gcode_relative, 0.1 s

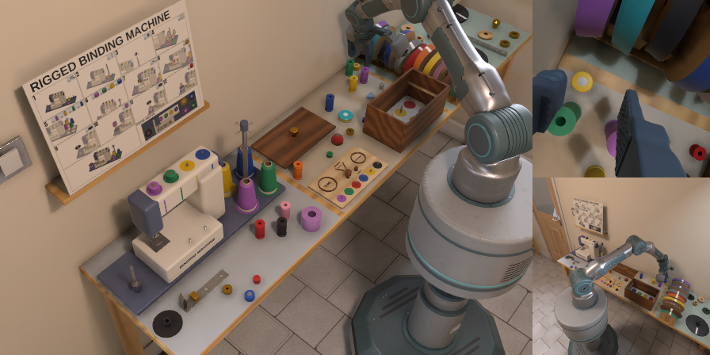R 743 -204 79, 11 -36 -93, -91 -42 5, 51. Base. Camera -549 1016 1341, 57 -35 -74, -52 -85 0

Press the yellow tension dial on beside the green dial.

G91 G1 X2.0 Y-0.9 Z-5.1
